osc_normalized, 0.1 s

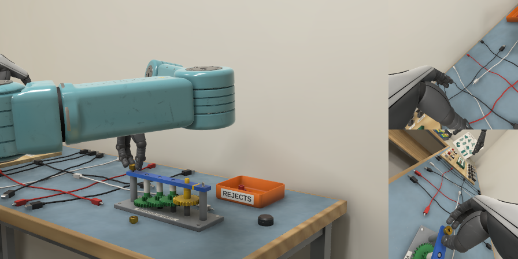R 534 -46 101, 1 0 -100, 22 97 0, 23, tips 15 27 124, 24 65 125, 7 66 126. L 459 292 206, 0 0 -100, -100 0 0, 96, tips 15 12 123, 21 -106 124, 4 -106 125. Base. Camera -269 -860 375, 77 61 -17, 62 -78 -1

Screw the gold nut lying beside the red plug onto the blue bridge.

[-0.001, -0.004, 0.002, -0.003, 0.004, 0.324, 0.69, 0.000, 0.000, 0.000, 0.000, 0.000, 0.000, 0.000, 0.000, 0.000, 0.000, 0.000, 0.000, 0.000, 0.000, 0.000, -1.00, 0.000, 0.000, 0.000, 0.000, 0.000, 0.000, 0.000, 0.000, 0.000, 0.000, 0.000, 0.000]
